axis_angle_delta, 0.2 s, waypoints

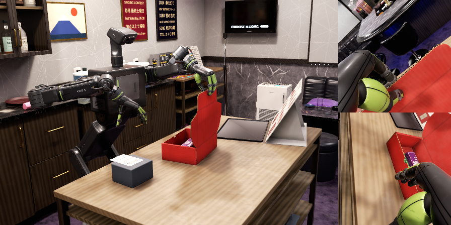R 371 -234 154, 0 -1 -100, 47 88 -1, 96, tips 15 -12 123, 21 104 125, 4 106 125, -13 107 121, -28 104 102. L 655 -31 292, 26 3 -96, -96 -6 -26, 0, tips 16 -40 123, 19 -52 124, 3 -50 125, -13 -48 121, -27 -49 109. Base. Camera 1537 -1261 592, -65 72 -25, 75 67 -3

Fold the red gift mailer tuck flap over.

right position: 4.2 -0.6 0.5; rotation: 0.51 -0.64 -0.57 16.2; gripper: 8.1; thumb: 0.0 1.2 0.1; index: 0.0 -0.4 0.1; middle: 0.0 -1.3 0.0; ring: 0.0 -1.2 0.0; little: 0.0 -0.7 0.4
left position: -1.9 -0.2 -0.1; rotation: 0.07 -1.00 0.02 13.0; gripper: 0.1; thumb: 0.2 -3.3 -1.8; index: 0.1 1.8 -0.9; middle: 0.2 1.0 -0.6; ring: 0.1 0.4 -0.2; little: -0.1 0.1 0.0
base: 0.0 0.1 0.0
